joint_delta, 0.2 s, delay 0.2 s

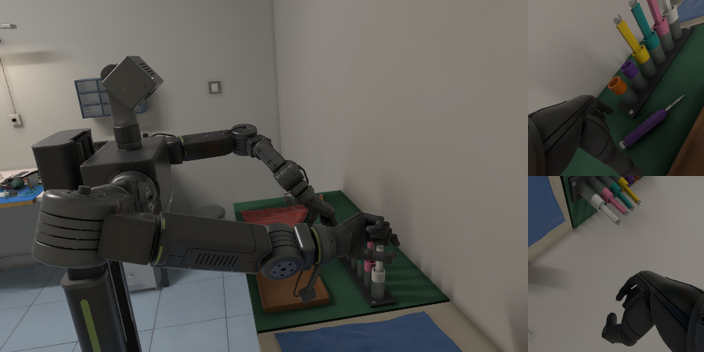R joints 8 109 -24 111 -52 -22 68, 560 -483 242, 84 -54 -4, 54 84 2, 13, tips 14 22 91, 14 57 92, 6 37 63, -8 34 55, -18 33 50. L joints 92 18 -102 94 55 -62 71, 563 -33 39, 0 0 -100, -96 30 0, 61, tips 13 11 103, 13 -89 104, 6 -37 63, -8 -34 55, -18 -33 50. Torso joints 662. Base. Camera 288 -980 564, 11 94 -32, 99 -14 -7

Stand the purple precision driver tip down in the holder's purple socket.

R500500500500500500500499t500500500i500500500m500500500r500500500l500500500 L486492481490482521510474t500480487i500518489m500500499l500500500
